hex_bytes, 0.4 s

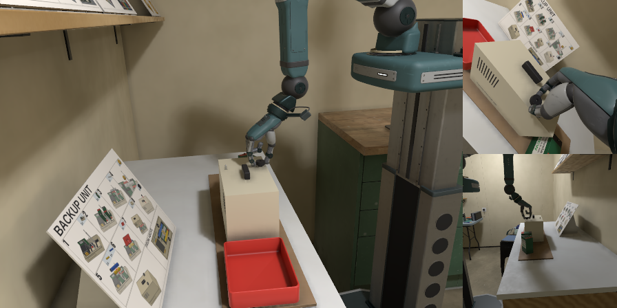R 66 402 1019, -1 100 2, -95 0 -31, 12, tips 15 28 125, 15 68 125, 6 43 70. Camera 587, -2 35 94, 100 5 0

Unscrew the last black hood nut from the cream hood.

800800800800800800FFF7E38857E28267717E2800800800
